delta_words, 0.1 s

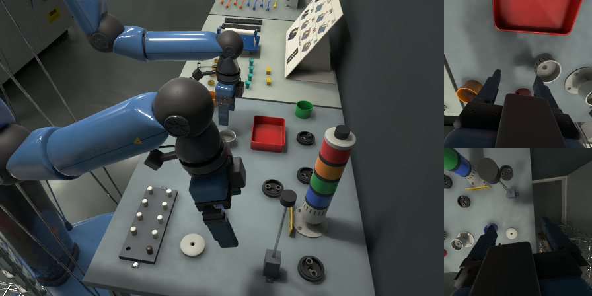R 24 460 324, 29 96 -3, -9 0 -100, 94. L 28 620 804, 0 100 -1, -26 0 -97, 68. Base. Camera 1503, 2 69 72, 100 -2 0

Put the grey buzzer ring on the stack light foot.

R right 0 L up 3 near 10 B500500500
